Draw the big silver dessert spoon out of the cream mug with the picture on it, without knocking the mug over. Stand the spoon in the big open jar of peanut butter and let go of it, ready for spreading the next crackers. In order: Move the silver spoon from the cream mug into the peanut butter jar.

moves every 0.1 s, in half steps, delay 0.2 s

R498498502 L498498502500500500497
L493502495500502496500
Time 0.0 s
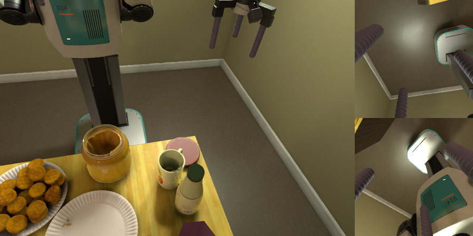C547 R405563414500600500403500477116e312528420 L547580396500600500403500477116e467514453

L488508485499502492500
R498500502 L486508485499502492500e485504496
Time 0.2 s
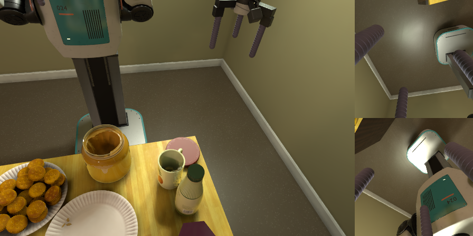C547 R405562414500600500403500477116e312528420 L547580396500600500403500477113e467514453

L491504493e507492511
Le523486524
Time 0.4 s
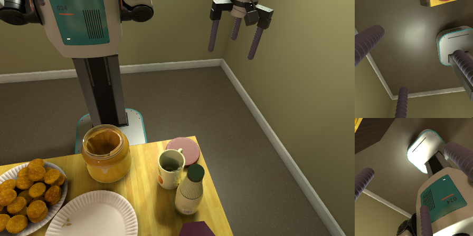C547 R405562414500600500403500477116e312528420 L546581394504600500403503478113e464514452

Le529484527
Le531486527
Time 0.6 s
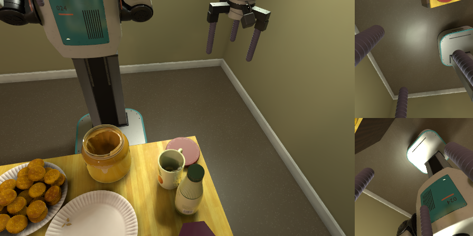C547 R405563414500600500403500477116e312528420 L545581393505600500403505478113e464513453

L498500496500500498492e524488522
L481512474499504488500e490498501
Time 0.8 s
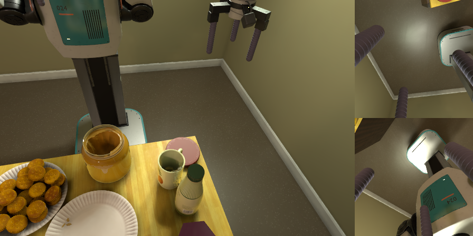C547 R405563414500600500403500477116e311528420 L545581393505600500403504478113e467511457

L462524450496508478482e454510485
L451532433497508470500e428522469
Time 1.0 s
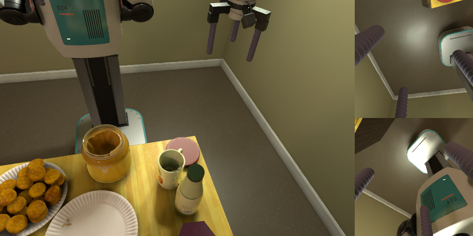C547 R405562414500600500403500477116e312528420 L545582392506600499403506478113e470510460

L453532433497508470500e435522471
R498498502 L469520459498506480500e477504492
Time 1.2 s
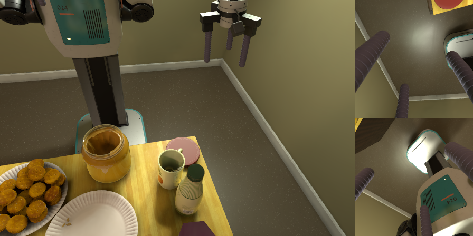C547 R405563414500600500403500477116e312528420 L541585385516599498403515481095e465511459

Le520488516
Le541484524
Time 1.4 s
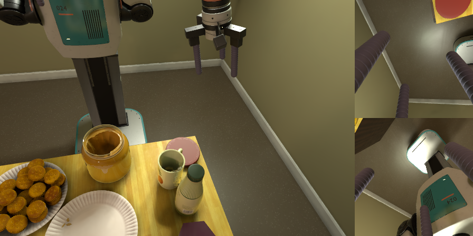C547 R405563414500600500403500477116e312528420 L535589378526597497405525484095e457513455

L505498508498500502500e547486523
Le548486521
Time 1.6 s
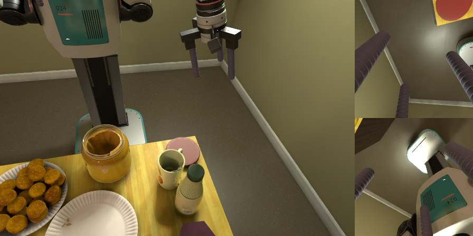C547 R405563414500600500403500477116e312528419 L535589377528596496405527484095e458512457

Le548488521
Le548492519
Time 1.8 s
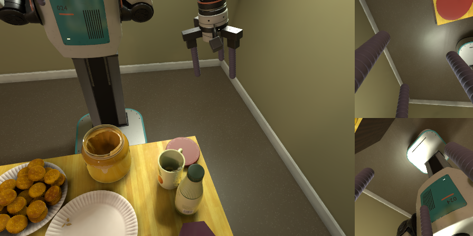C547 R405562414500600500403500477116e312528420 L536589378527596496405526484095e463510460

Le548494519
Le550496519
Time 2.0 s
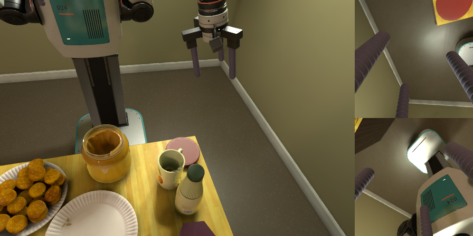C547 R405563414500600500403500477116e312528420 L535589378527596496405526484095e468508463

Le552498517
Le552500517
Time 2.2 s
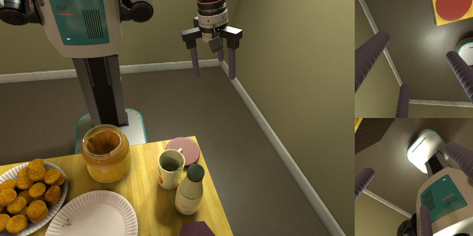C547 R405563414500600500403500477116e312528420 L535589378527596496405526484095e473507466

Le552504515
Le552506513
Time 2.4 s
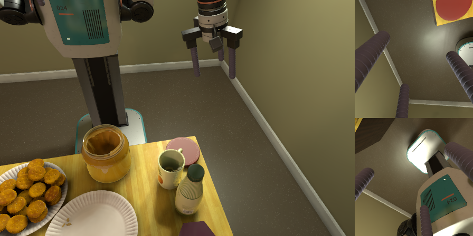C547 R405563414500600500403500477116e312528420 L535589378527596496405526484095e478507469

Le554508512
Le554510512
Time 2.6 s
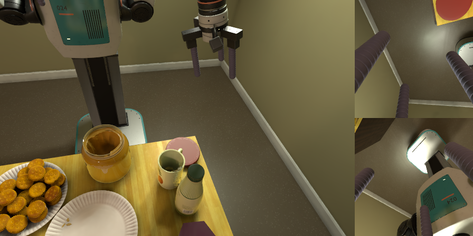C547 R405563414500600500403500477116e312528420 L535589378527596496405526484095e484507471

Le553512510
Le553514508
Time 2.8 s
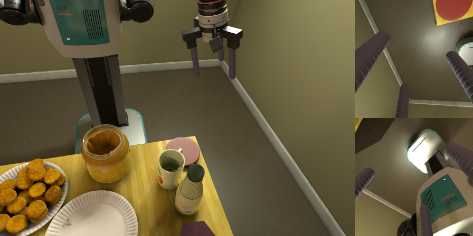C547 R405563414500600500403500477116e312528420 L535589378527596496405526484095e490507473

Le553516506
Le553520504
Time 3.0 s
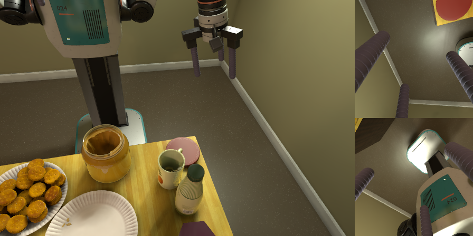C547 R405563414500600500403500477116e312528420 L535589378527596496405526484095e495508475

Le553522504
Le551524503
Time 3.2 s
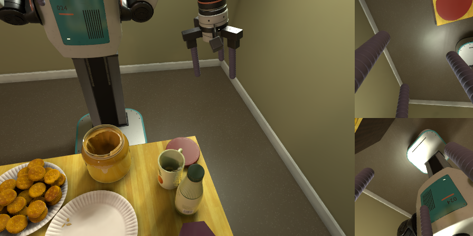C547 R405563414500600500403500477116e312528420 L536589378527596496405526484095e501510476

Le550526501
Le550528499
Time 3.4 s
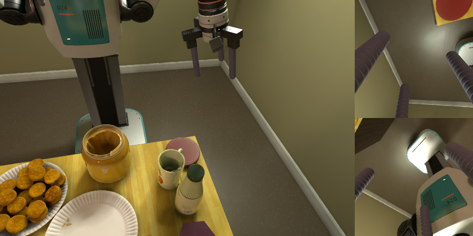C547 R405563414500600500403500477116e312528420 L536589378527596496405526484095e507512478

Le548530497
Le546532495
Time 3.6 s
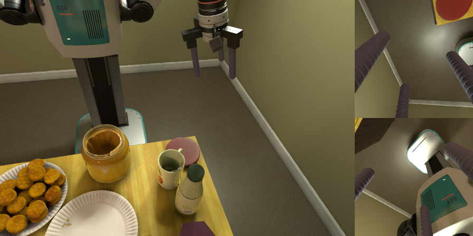C547 R405563414500600500403500477116e312528420 L536589378527596496405526484095e512515478

Le544532493
Le542534494
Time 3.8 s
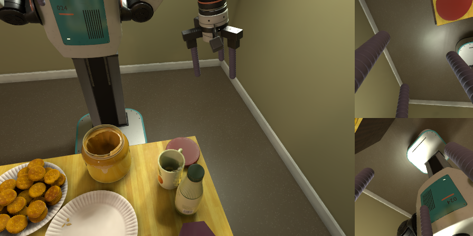C547 R405563414500600500403500477116e312528420 L536589378527596496405526484095e518518479

Le539534492
Le537536490
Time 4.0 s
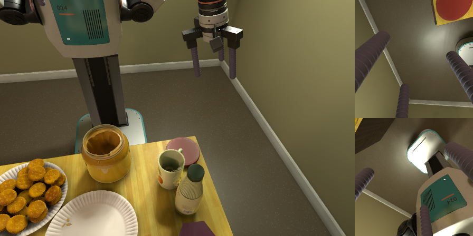C547 R405563414500600500403500477116e312528420 L536589378527596496405526484095e523521479

Le535536488
Le533536488
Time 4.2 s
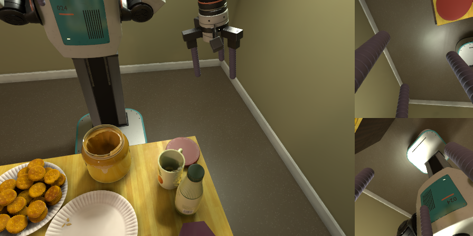C547 R405563414500600500403500477116e312528420 L536589378527596496405526484095e527525479

L498498500500500500491e531536487
L484508482499502490500e517530468
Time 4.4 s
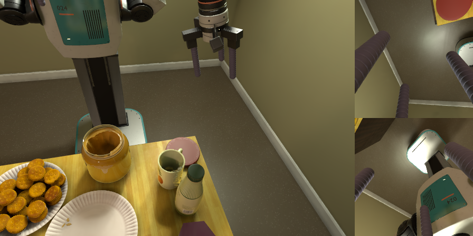C547 R405563414500600500403500477116e312528420 L536589378527596496405526484095e531529478

L465524451498506478483e486510441
L448534429497510470500e458492422
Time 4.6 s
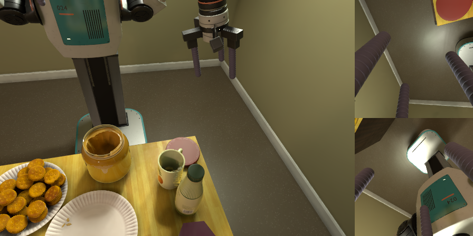C547 R405563414500600500403500477116e312528420 L536589377528596496405527484087e535533478

L443534422496510466491e443490418
L444532424494510466500e437492416
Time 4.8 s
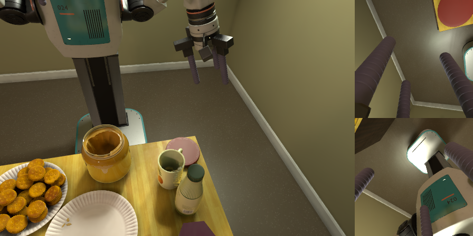C547 R406562414500600500403500477116e312528420 L531593371536593494407535487076e534534472

L446534427494512466490e433498417
L448532427494512466500e429504415
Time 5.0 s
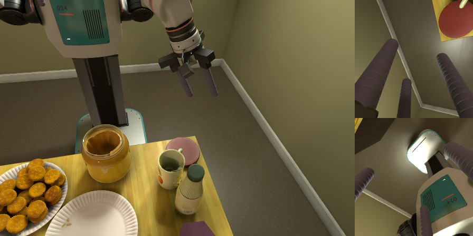C547 R405563414500600500403500477116e312528420 L525597362548587492412547490067e528533463

L448532425494510466490e422512414
L448532425495510468500e417520416
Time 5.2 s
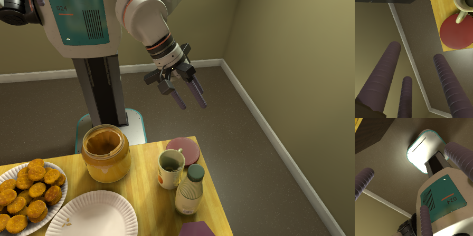C547 R405563414500600500403500477116e312528420 L520601354558581488419558492057e520532454

L446534425494512466491e413528419
L450534425494512466500e413538421
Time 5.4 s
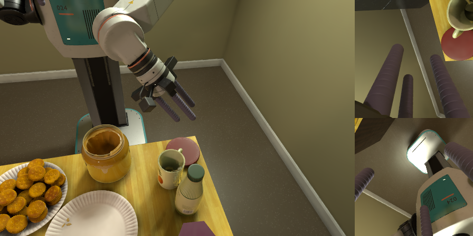C547 R405563414500600500403500477116e312527420 L514604345567573485426567494048e512533445

L454534426495510468496e418550424
L467538435495510472500
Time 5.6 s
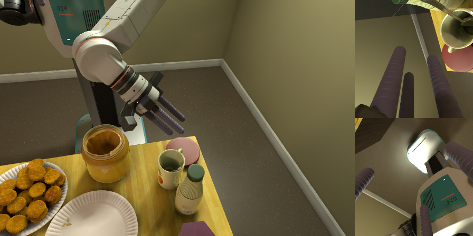C547 R405563414500600500403500477116e312528420 L510607339573566482432573496039e503536436

L487540449496508478500
L502532466497506486500
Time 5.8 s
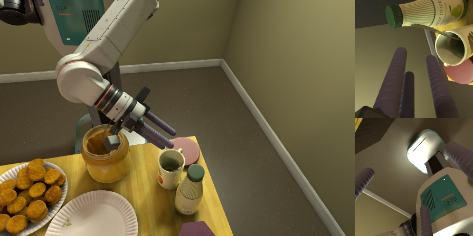C547 R405563414500600500403500477116e312528420 L503612328581555478443582497035e494541428

L512522483
L512512495498502498500
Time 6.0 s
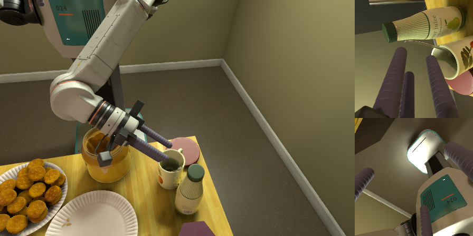C547 R405563414500600500403500477116e312528420 L502617323584549476449586497035e488546423

hold
hold
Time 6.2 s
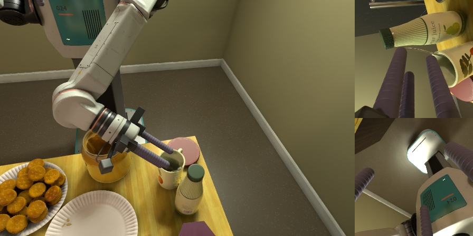C547 R405563414500600500403500477116e312528420 L503619322584547475450587497035e487549421

hold
hold
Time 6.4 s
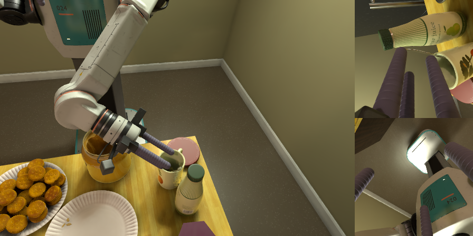C547 R405563414500600500403500477116e312528420 L504620321584547474451587497035e487549420

hold
L502498504
L503496506
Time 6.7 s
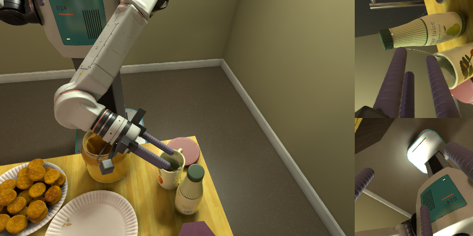C547 R405563414500600500403500477116e312528420 L504620321584547474451587497035e487549421

hold
L502498504
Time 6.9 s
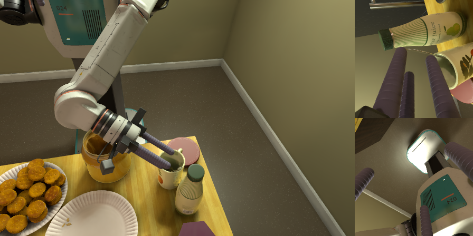C547 R405563414500600500403500477116e312528420 L504620321584547474451587497035e487549421

hold
hold
L512504499
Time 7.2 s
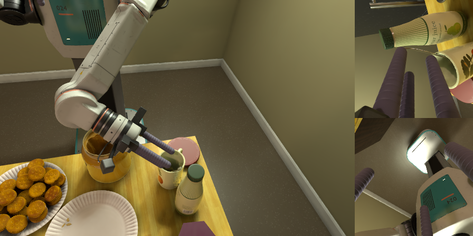C547 R405563414500600500403500477116e312528420 L504619322584547474451587497035e487549421

L524510495
L535518492e519526490
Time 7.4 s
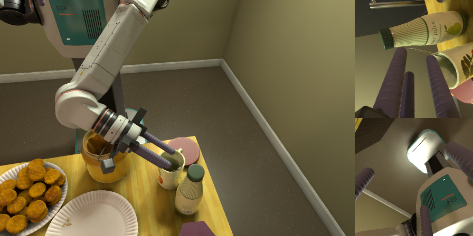C547 R405563414500600500403500477116e312528420 L504620322584547474451587497035e487549421

L539518490e521530490
L533516492
